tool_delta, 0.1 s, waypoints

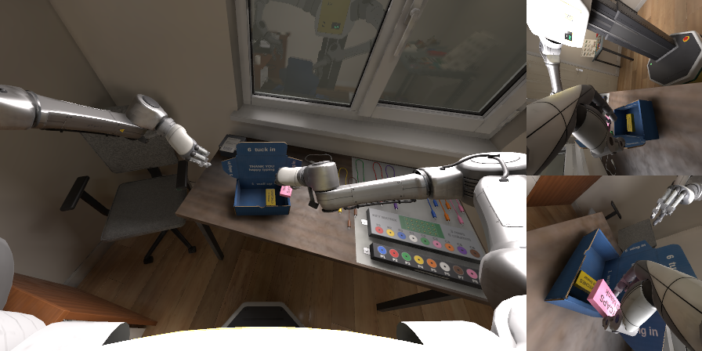R 96 581 455, 15 88 46, -95 1 30, 25, tips 14 20 134, 17 74 136, 7 48 68, -11 47 60. L -216 466 483, 46 83 33, -58 0 81, 20, tips 14 -25 134, 17 -76 135, 7 -47 80, -11 -43 72. Base. Head 0 49. Camera 706, 0 75 66, 100 0 0

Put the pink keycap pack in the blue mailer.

R532616486484500473485t501513498i501488497m500500500r500499500 L501500500500500500499t500500500i500500500m500500500r500500500 B500500500 E501500
